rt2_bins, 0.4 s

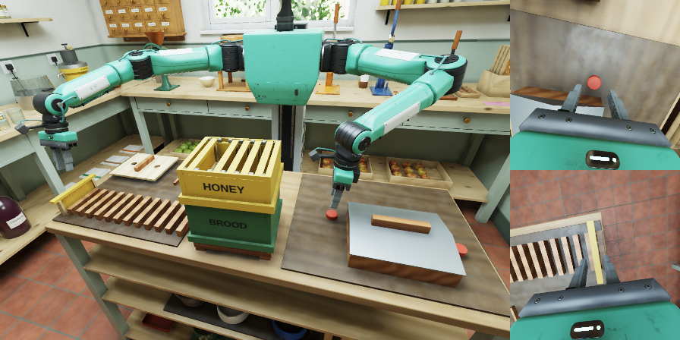R 738 -631 164, 23 0 -97, 1 -100 0, 30. L 610 266 92, 0 -10 -100, -100 0 0, 52. Camera 1273 218 587, -81 -25 -52, -28 96 -4

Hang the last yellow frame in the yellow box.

0 128 129 123 128 128 128 186 128 128 128 128 128 128 135
